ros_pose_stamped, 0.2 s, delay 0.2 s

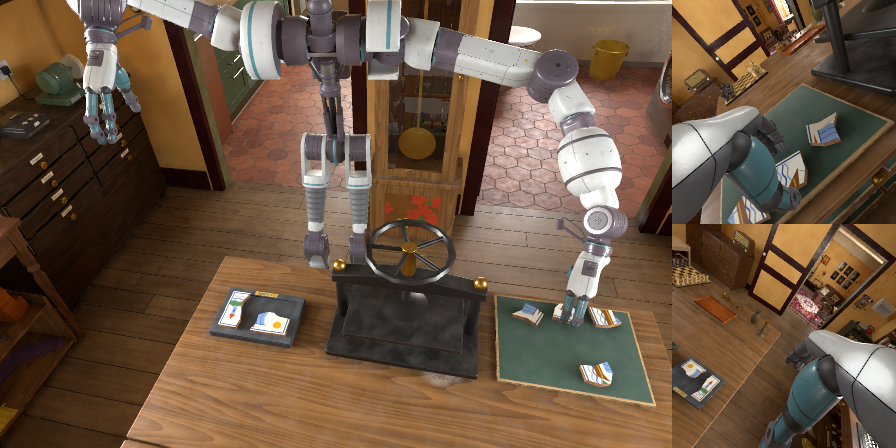R 560 -408 580, 0 0 -100, 100 0 0, 119, tips 21 -14 152, 30 130 154, 6 130 155. L 618 722 48, 2 -1 -100, -95 30 -2, 64, tips 21 -16 153, 30 -100 155, 5 -101 155. Base. Camera 1468 242 1098, -73 -13 -67, -12 99 -6
right_pose: {position: {x: 0.5605, y: -0.4084, z: 0.5798}, orientation: {x: -0.707, y: -0.708, z: 0.000, w: 0.002}}
right_gripper: {position: 0.1190}
right_thumb: {thumb_x: 0.0213, thumb_y: -0.0136, thumb_z: 0.1519}
right_index: {index_x: 0.0300, index_y: 0.1296, index_z: 0.1536}
right_middle: {middle_x: 0.0057, middle_y: 0.1303, middle_z: 0.1545}
left_pose: {position: {x: 0.6179, y: 0.7222, z: 0.0482}, orientation: {x: -0.593, y: 0.805, z: -0.009, w: 0.006}}
left_gripper: {position: 0.0642}
left_thumb: {thumb_x: 0.0212, thumb_y: -0.0157, thumb_z: 0.1533}
left_index: {index_x: 0.0301, index_y: -0.1001, index_z: 0.1545}
left_middle: {middle_x: 0.0053, middle_y: -0.1005, middle_z: 0.1546}
base: {forward: 0.0000, left: 0.0000, turn_left: 0.000}

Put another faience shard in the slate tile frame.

right_pose: {position: {x: 0.5605, y: -0.4083, z: 0.5799}, orientation: {x: -0.707, y: -0.708, z: 0.000, w: 0.002}}
right_thumb: {thumb_x: 0.0212, thumb_y: -0.0135, thumb_z: 0.1519}
left_pose: {position: {x: 0.6169, y: 0.7221, z: 0.0320}, orientation: {x: -0.593, y: 0.805, z: -0.006, w: 0.004}}
left_gripper: {position: 0.0555}
left_thumb: {thumb_x: 0.0212, thumb_y: -0.0203, thumb_z: 0.1533}
left_index: {index_x: 0.0301, index_y: -0.0945, index_z: 0.1545}
left_middle: {middle_x: 0.0054, middle_y: -0.0955, middle_z: 0.1546}
base: {forward: 0.0000, left: -0.0001, turn_left: 0.000}
